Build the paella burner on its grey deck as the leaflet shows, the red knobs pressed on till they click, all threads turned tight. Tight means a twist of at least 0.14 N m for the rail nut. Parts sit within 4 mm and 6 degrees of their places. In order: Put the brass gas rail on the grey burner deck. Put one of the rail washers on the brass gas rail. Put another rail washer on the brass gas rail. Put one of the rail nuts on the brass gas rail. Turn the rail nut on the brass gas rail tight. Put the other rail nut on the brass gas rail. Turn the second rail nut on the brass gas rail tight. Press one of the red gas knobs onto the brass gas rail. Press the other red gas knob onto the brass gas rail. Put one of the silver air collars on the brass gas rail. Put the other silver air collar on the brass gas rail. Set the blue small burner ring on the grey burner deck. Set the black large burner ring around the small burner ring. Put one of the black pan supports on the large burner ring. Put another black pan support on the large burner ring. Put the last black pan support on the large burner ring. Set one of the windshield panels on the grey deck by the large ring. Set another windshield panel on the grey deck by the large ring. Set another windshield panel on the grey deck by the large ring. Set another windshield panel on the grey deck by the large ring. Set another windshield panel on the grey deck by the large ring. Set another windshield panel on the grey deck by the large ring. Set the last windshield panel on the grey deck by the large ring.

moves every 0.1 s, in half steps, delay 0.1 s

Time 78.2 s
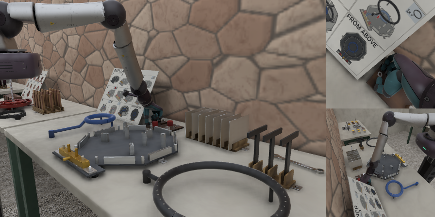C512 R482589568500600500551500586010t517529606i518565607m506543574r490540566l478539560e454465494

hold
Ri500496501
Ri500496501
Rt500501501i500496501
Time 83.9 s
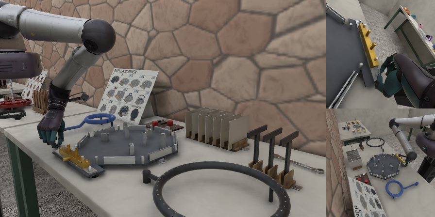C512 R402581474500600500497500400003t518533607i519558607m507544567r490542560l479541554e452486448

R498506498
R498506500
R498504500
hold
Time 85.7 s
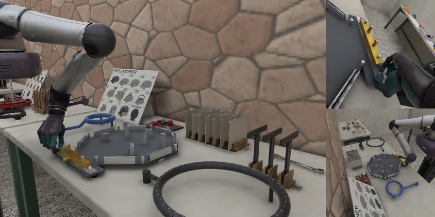C512 R401585474500600500497500400003t518533607i519558607m507544567r490542560l478541554e452489450

Rt500496501i500503500l500500499
Rt500494502i500505500
Rt500495501
hold
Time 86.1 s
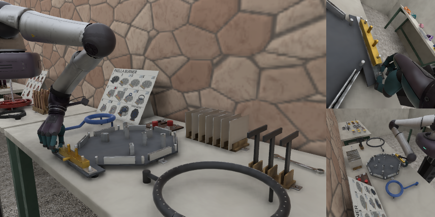C512 R401585474500600500497500400007t518531607i519561608m507544567r490542560l478541554e452489450

Rt500497500
R500496500
R500478498t500498500
R500458500
R506444503502498500500t500502500i499501500m500500503r500500502l500500502e503462486
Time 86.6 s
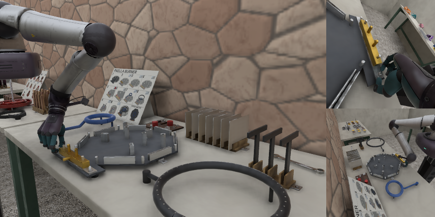C512 R402585474500600500497500400012t518527607i519563608m507544567r490542560l478541554e452488449

R517440512502492500500m500500505l500500503
R547446531500482500500i499501500m500500505
R578452554500470500500r500500502e515438531
R608454575500460500500m500500502l500500502e516428541
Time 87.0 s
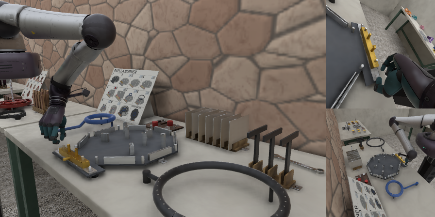C512 R404576476500600500501500400011t518528607i518564608m507543572r490542562l478541556e453481449

R626454588500454500500r500500502e515424545
R634454593500450500500e511418547
R639454596500448500500r500499501l501499501e507420548
R639458598502446500500r500498502l501499501e503428544
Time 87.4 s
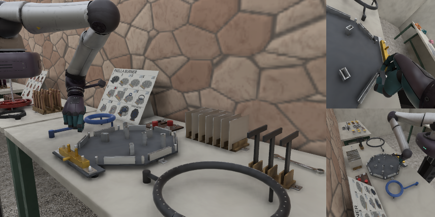C512 R423569488499600500524500403010t518529607i518564608m507543574r490542564l478540558e455470455

R641462598502446498500r500499501e500438542
R643472598502446498500r500499501e499450544
R645480598500446498500e500462540
R645488600500446498500e500476542
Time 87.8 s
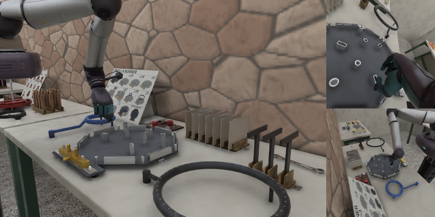C512 R445564503499600500550500414010t518529607i518564608m507543574r490540565l479539559e456459462

R645494600500446500500e500486542
R645504600502446500500e502500540
R645512598502446498500e503510544
R645520596502446498500e504526542
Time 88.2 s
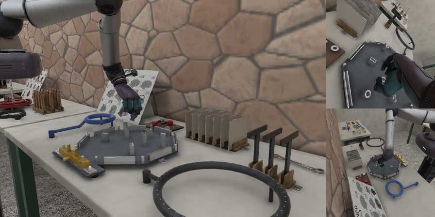C512 R468563519499600500573501432010t518529607i518564608m507543574r490540566l479539559e456456469

R643526596502446498500
R643530596502446498500
R638532592502448498500
R621534580502454498500
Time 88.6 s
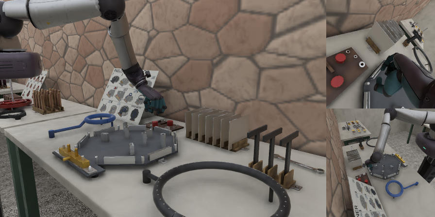C512 R491567535499600500590501456010t518529607i518564608m507543574r490540566l479539559e456460476

R597536564502462498500
R564544540502474498500
R534548521
R513538507e499544514
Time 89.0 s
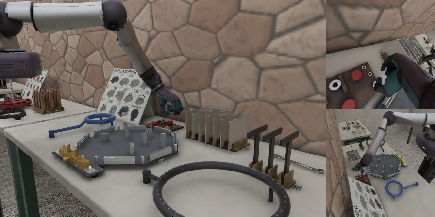C512 R508573547499600500597501476010t518529607i518564608m507543574r490540566l479539559e456468484

hold
R500508498
hold
R500498498
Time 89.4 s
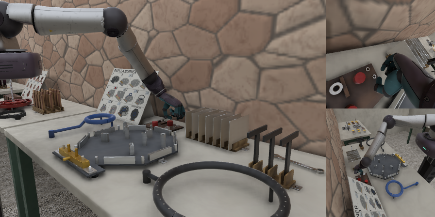C512 R510578548499600500598501479010t518529607i518564608m507543574r490540566l479539559e456472485

hold
hold
R498502498500508500500
R498508498500518500500
R498514500500530500500
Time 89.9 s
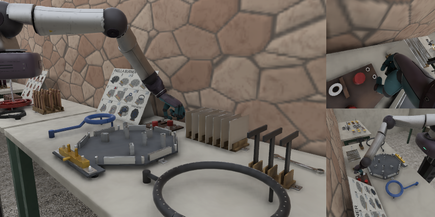C512 R510578548500600500597501477010t518529607i518564608m507543574r490540566l479539559e456473485

R496520500500536500500
R498532498500532500500
R498542498498524498500
R498544496
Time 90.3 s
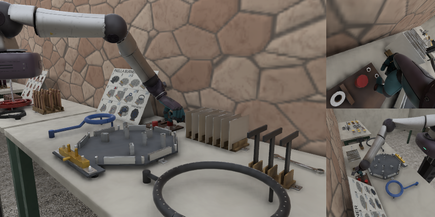C512 R510582548499600500592501461010t518529607i518564608m507543574r490540566l479539559e455477490

R498538498
R498526498500504500500
hold
hold
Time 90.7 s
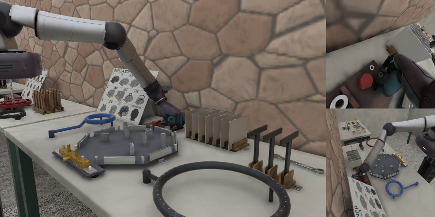C512 R510588548500600500590500457010t518529607i518564607m507543574r490540566l479539559e453483493

R498502498
Ri500501501
hold
Rt500505500i501496501
hold
Ri500496501
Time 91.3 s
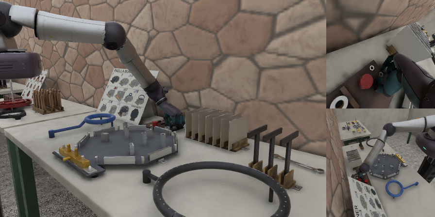C512 R510589548500600500590500456007t518531606i518563607m507543574r490540566l479539559e453483494

Rt500502500i500495500
hold
Rt500498500i499500500
Rt500500499i500499499m500500499r500500499
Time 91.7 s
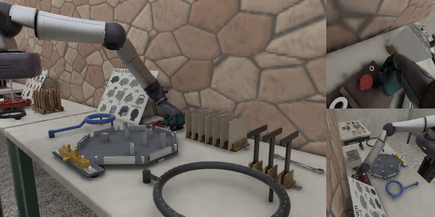C512 R510589548500600500590500456003t518533606i518559607m507543574r490540566l479539559e453483494

Rt501503498i501497499m500500497r500500497l500500497
R496498500t501504498i501495499
R496488500m500500497r500500497l501500497
R496474500t500505498i501495498m500500497r500500497l501501498
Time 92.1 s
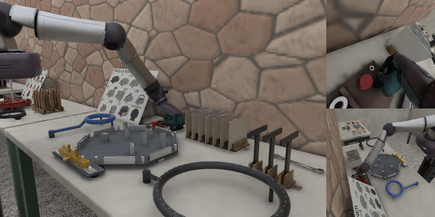C512 R510589548500600500590500456002t518534605i519558607m507543571r490540563l479540557e453483494

R498454500t500506498i501495498m500500497r500500497l501501498
R498434496i501494498m500500497r500500497l500500498
R492420485500504500500m500500497r500500497l500500498
R483414468500510500500m500500497l500500498
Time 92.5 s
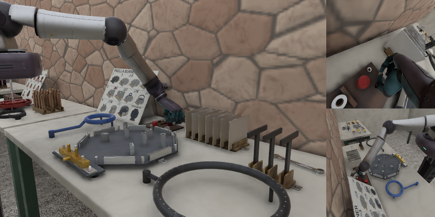C512 R510582548500600500590500456002t518534606i519558608m507543567r491540559l479540554e454479492

R461420434500522500500
R441434399500536500500t501506497m500501498r499501499l500501498e512440422
R425448373500546500500
R417456358500552500500
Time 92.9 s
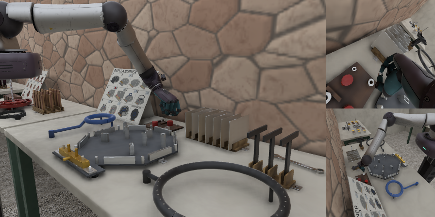C512 R504571538500600500584500445002t518534606i519558608m507544564r490540557l479541552e456468484

R412460350500554502500m500501499r500501499
R410462346500556502500e491452396
R410468344498558502500e487462395
R408474345498558502500r500502499e481466393
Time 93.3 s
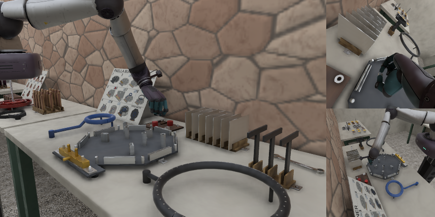C512 R490565515500600501565500424003t518534606i519558608m507545563r490541557l478541551e456459468

R408484345498558502500e477474394
R408492345498558500500e473480394
R408500345498558500500e467484391
R408508345498558500500e460490389
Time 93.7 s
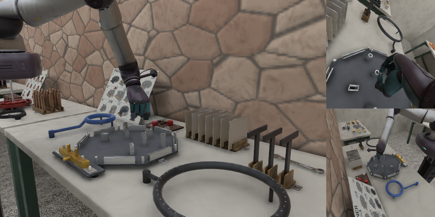C512 R476562491500600500538500408003t518534606i519558608m507545563r490543556l478541551e453454451

R408516347500558502500e455496392
R408522347500556502500e449500393
R408528349500556502500e443504393
R408534351500556500500e437508396
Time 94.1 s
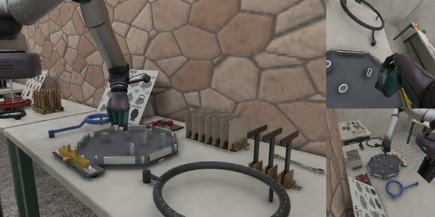C512 R463565466500600500508500400003t518534606i519558608m507545563r490543556l478541551e446453434

R408536353498556500500e434508402
R413538356498554500500e428508405
R423538373498546502500e433512418
R435540398500538502500
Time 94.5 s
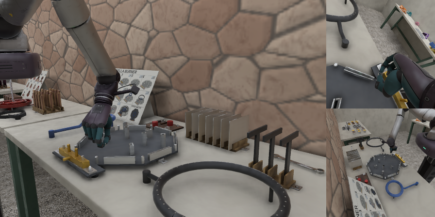C512 R449571443500600500478500402003t518534606i519558608m507545563r490543556l478541551e436454417

R455544432500526500500t501506498i501494496
R474548464
R488536485
hold
